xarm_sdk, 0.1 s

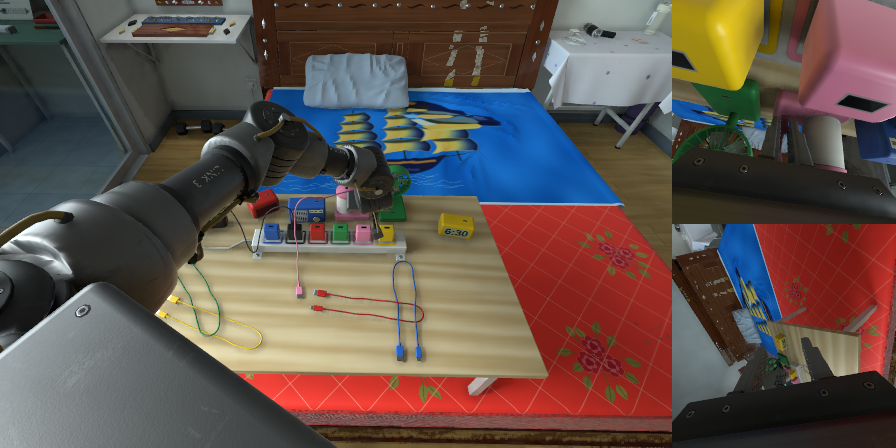R 570 -329 1008, 65 44 -62, -56 -27 -78, 47. L 726 309 809, 55 32 -77, -50 86 0, 11. Base. Head 31 48. Camera 114 39 1459, 58 35 -74, 52 -86 0
right.set_servo_cartesian([570.4, -329.1, 1008.4, -128.4, 4.1, -59.5])
right.set_gripper_position(365)
left.set_servo_cartesian([725.8, 309.1, 808.8, -180.0, 40.0, -149.7])
left.set_gripper_position(85)
base.move(0.0, 0.0, 0.0)
head.move(31.0, 47.9)

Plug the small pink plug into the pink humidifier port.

right.set_servo_cartesian([573.1, -328.0, 1007.2, -128.6, 4.2, -59.5])
left.set_servo_cartesian([726.6, 308.2, 797.8, -180.1, 38.8, -150.1])
left.set_gripper_position(3)
